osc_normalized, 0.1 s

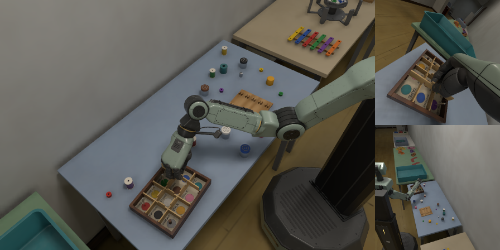R 740 -169 90, 4 -2 -100, 87 49 3, 0, tips 19 47 148, 30 64 150, 8 64 150, -13 52 67. Base. Camera 916 355 1025, -25 -59 -77, -90 43 -4

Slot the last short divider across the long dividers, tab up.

[0.001, 0.000, -0.006, 0.008, -0.012, 0.014, 1.00, 0.000, 0.000, 0.000, 0.000, 0.000, 0.000, 0.000, 0.000, 0.000, 0.000, 0.000, 0.000, 0.000, 0.000, 0.000]
